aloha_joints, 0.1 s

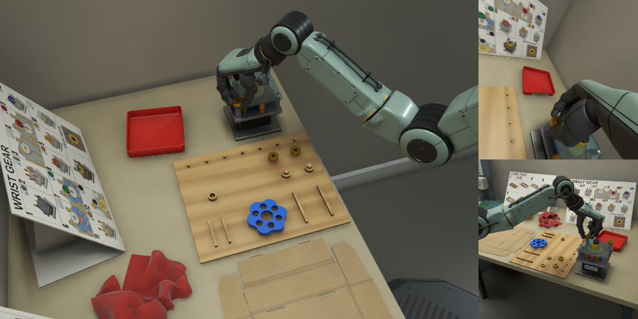R joints 3 25 90 2 -77 -3, 735 -15 962, 1 -1 -100, 100 -1 1, 17, tips 19 36 149, 31 72 150, 7 72 150, -13 52 67. Torso joints 720. Base. Camera 263 715 1786, 34 -53 -77, -85 -52 -2
[0.060, 0.435, 1.568, 0.026, -1.352, -0.049, 0.15, 0.019, 0.036, 0.149, 0.031, 0.072, 0.150, 0.007, 0.072, 0.150, -0.013, 0.052, 0.067, 0.720, 0.000, 0.000, 0.000]

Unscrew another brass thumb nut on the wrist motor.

[0.063, 0.438, 1.566, 0.027, -1.354, -0.046, 0.02, 0.019, 0.043, 0.147, 0.030, 0.069, 0.149, 0.007, 0.069, 0.149, -0.013, 0.052, 0.067, 0.720, 0.000, 0.000, -0.001]
